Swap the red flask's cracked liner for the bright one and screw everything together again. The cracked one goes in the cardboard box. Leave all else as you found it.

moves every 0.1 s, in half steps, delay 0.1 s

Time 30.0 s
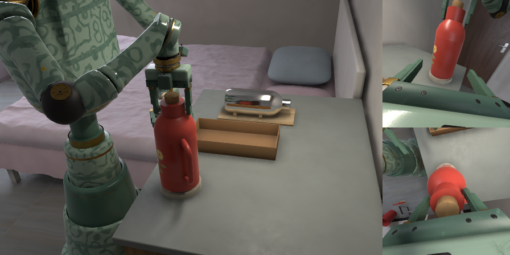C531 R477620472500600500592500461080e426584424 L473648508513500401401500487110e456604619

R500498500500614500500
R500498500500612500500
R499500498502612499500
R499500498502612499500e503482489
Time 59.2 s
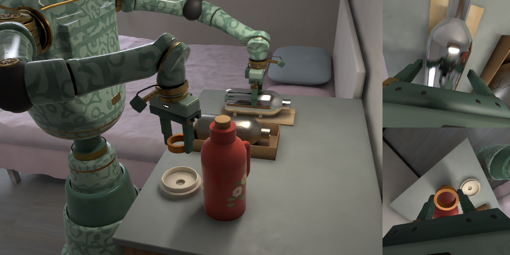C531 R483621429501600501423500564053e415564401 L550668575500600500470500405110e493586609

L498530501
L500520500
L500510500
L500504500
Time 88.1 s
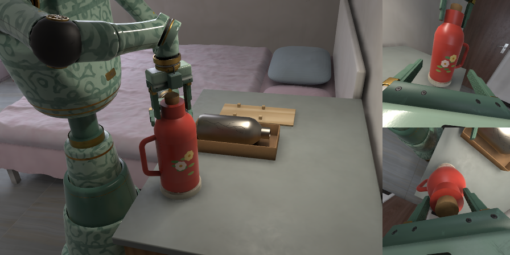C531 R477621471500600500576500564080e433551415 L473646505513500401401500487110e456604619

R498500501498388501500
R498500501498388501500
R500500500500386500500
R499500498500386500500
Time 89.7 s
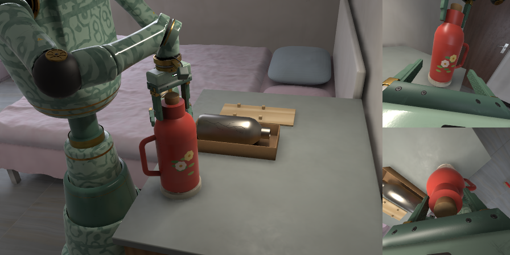C531 R477621471500600500433500426080e430566416 L473646505513500401401500487110e456604619

R498500501499396498460
R500500500500434500460
R500500500500476500460
R500500500499496498490
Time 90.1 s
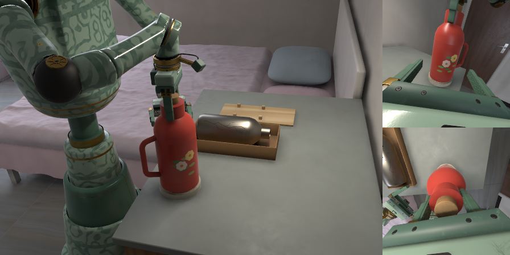C531 R477621471500600500488500401064e429569417 L473646505513500401401500487110e456604619

R500502500500502500490
R502510499500502500490
R500518500500506500500
R500520500500536500500
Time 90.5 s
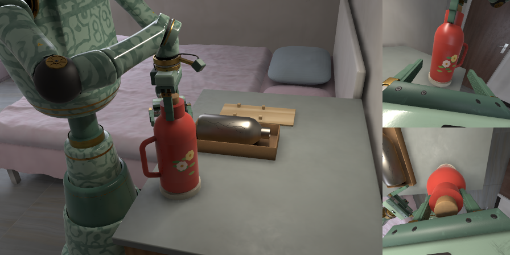C531 R477621471500600500486500401065e429570417 L473645505513500401401501487110e456604619

R500520500500570500500e498508501
R500520500500594500500
R500520500502604499500
R500520500502608499500
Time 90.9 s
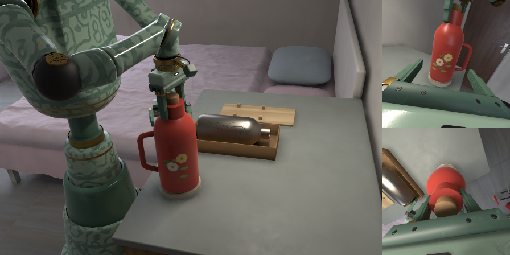C531 R477621471500600500431500428065e430567417 L473646505513500401401501487110e456604619

R500520500502610499500
R502520499502610499500
R500520500502610499500
R500520500501610497500
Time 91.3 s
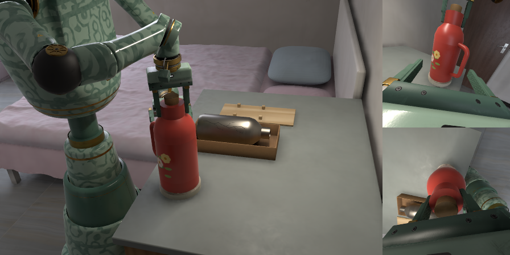C531 R477621471499600500400499501065e431563416 L473646505513500401401501487110e456604619

R502520499501610497500
R502520499501610497500e497504499
R500520500501608497500
R500520500501608497500
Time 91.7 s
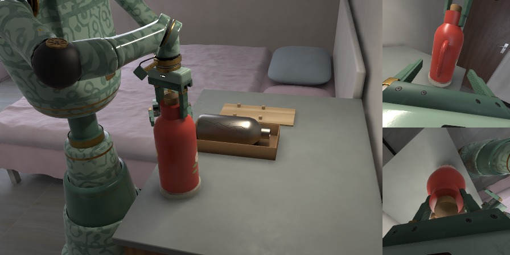C531 R477621471499600500425499566065e432561416 L473645505513500401401501487110e456604619

R502520499501610497500
R500520500501610497500
R500520500499610498500
R500520500500610500500
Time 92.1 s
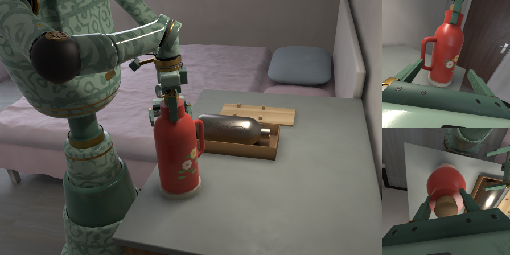C531 R477621471500600500505500600065e432557415 L473646505513500401401501487110e456604619

R500520500500610500500
R500520500500608500500
R500520500502608499500
R500520500502610499500e500502500
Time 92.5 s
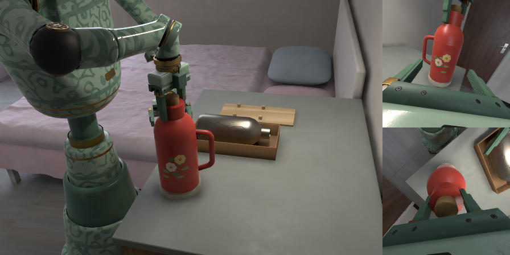C531 R477621471500600500576500565065e433553415 L473645505513500401401501487110e456604619

R500520500502602499500e501504502
R500520500502564499500e497508499
hold
hold
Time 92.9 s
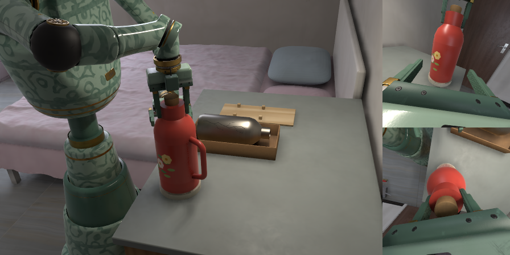C531 R477621471499600500597501523065e434552416 L473645505513500401401501487110e456604619

hold
R501510502
R501502502501502497515
R501500502
hold
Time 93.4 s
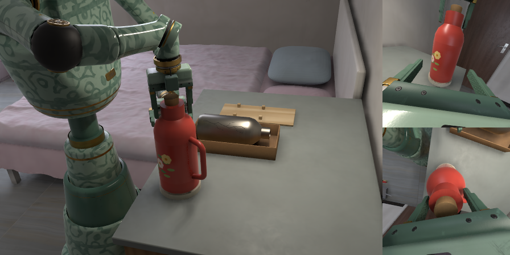C531 R477622471500600500598500522080e433552415 L473646505513500401401500487110e456604619

hold
R498498501500492500500
R500500500500452500500
R500500500498408501500
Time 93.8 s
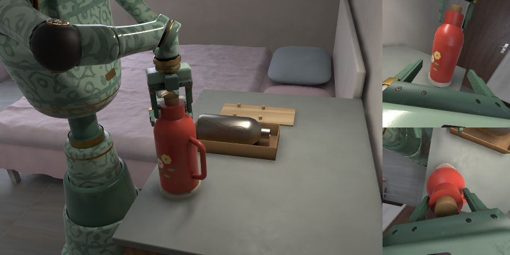C531 R477621471500600500596500529080e433552415 L473646505513500401401500487110e456604619

R499500498498388501500
R500500500500384500500
R500500500500384500500
R500500500498384501500
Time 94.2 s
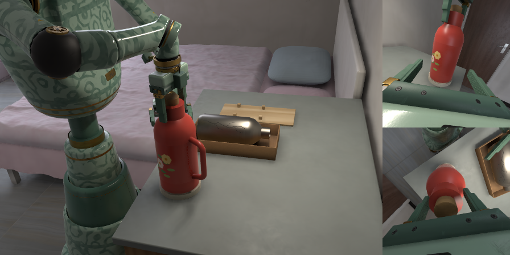C531 R477621471500600500534500594080e432556415 L473646505513500401401500487110e456604619

R497500499498384501500
R498500501500384500500e494524501
R500500500500384500500
R499500498497382499500
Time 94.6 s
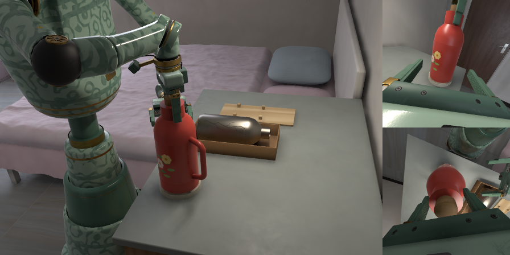C531 R477621471500600501449499586080e431561415 L473646505513500401401500487110e456604619

R500500500497384499500
R498500501498384501500
R500500500500384500500
R498500501500384500500e493524504
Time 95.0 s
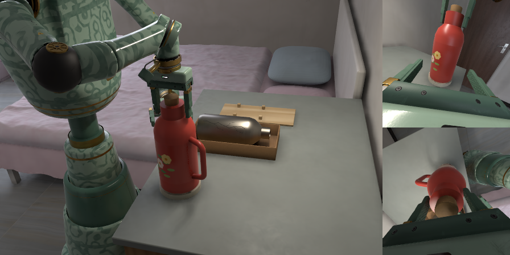C531 R477622471500600500401500517080e430564416 L473646505513500401401500487110e456604619

R500500500498384501500
R500500500498384501500
R500500500500382500500
R498500501500384500500
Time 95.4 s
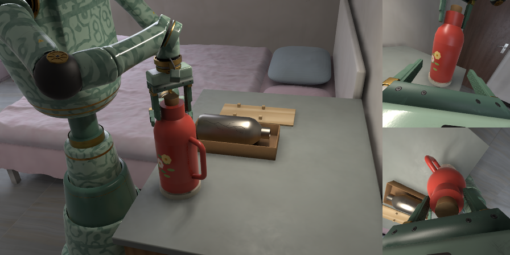C531 R477621471499600500424500435080e430568417 L473646505513500401401500487110e456604619

R498500501499384498500e494524506
R498498501499390498460
R500500500500432500460
R500500500500476500460
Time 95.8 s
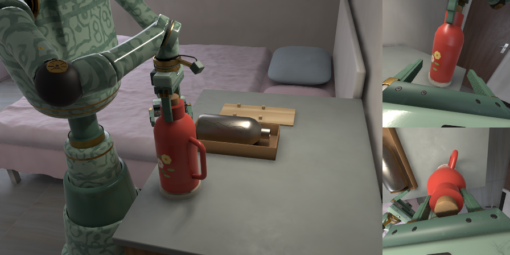C531 R477621471500600500486500401065e429572418 L473646505513500401401500487110e456604619

R498500501500496500490
R500502500500500500490
R500510500500500500490
R500520500500506500500
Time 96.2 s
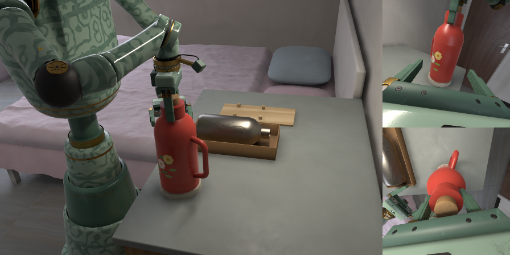C531 R477621471500600500488500401065e429572418 L473646505513500401401500487110e456604619

R500522500500536500500
R500522500500572500500
R499522498501594502500
R499522498502604499500e496502498
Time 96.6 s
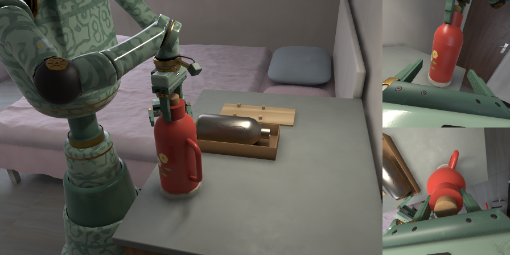C531 R477621471500600500446500416065e429570417 L473646505513500401401501487110e456604619

R498522501502608499500e497504499
R500522500502610499500e496502498
R500522500502610499500
R500522500502610499500
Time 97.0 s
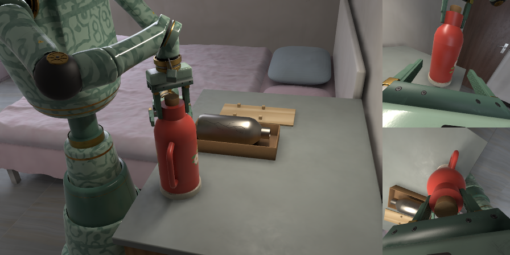C531 R477622471500600499402499480065e430567417 L473646505513500401401501487110e456604619

R500522500503610498500
R500522500503610498500
R500522500501610497500
R500522500501610497500
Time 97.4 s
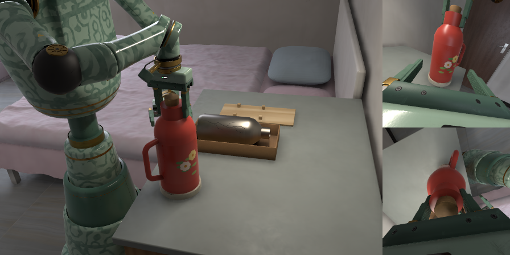C531 R477622471499600500418500557065e431563416 L473646505513500401401501487110e456604619

R500522500501610497500
R499522498501610497500
R499524498500610500500e498506501
R500526500500610500500
